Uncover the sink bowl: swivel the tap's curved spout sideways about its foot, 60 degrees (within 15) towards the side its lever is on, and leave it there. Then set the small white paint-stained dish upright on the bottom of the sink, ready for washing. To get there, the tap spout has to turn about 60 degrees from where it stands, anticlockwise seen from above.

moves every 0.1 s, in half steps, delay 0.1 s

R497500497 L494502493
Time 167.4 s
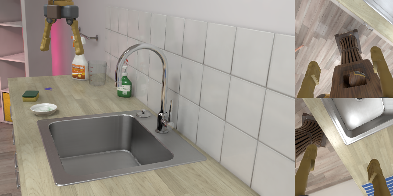C517 R440539492499600499595500468100e365487475 L339521553500600500595500468100e283493505

R504504506503502497500
R512512520509506495493
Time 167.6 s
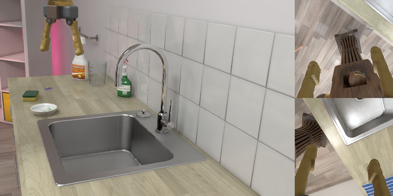C517 R440539492499600499595500468100e365487475 L339521553499600500595501468100e283492504

R524528542516514487500
R538542562524522482494
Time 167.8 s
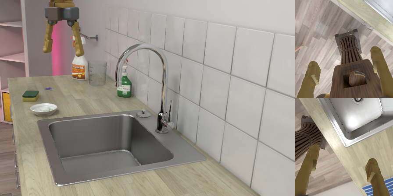C517 R442540495501600502594499466093e365488475 L339521553499600500595501468100e283493505

R550556584531526476500e519536555
R558562598537530472493e518542563
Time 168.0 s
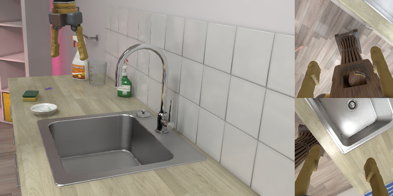C517 R444543499506600507592497461087e366488477 L339521553499600500595501468100e283493505

R563568607539534468500
R565568607540534469494
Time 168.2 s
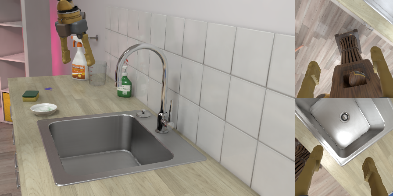C517 R451551510517597519587494451080e366491480 L339521553499600500595501468100e283493505

R565566607541534467500
R566564606541534467495e527560569
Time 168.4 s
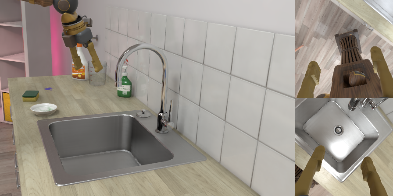C517 R457557521528592527580493441074e366493484 L339521553499600500595501468100e283493505

R569558603540534469500e532566571
R574552596540534469497e542572568
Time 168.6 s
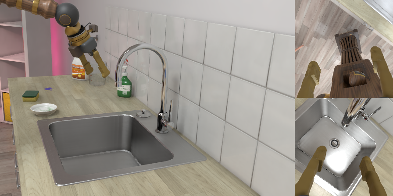C517 R461561528537587533575493434069e367496488 L339521553499600500595501468100e283493505

R571540582534530473500
R562528561529524477500
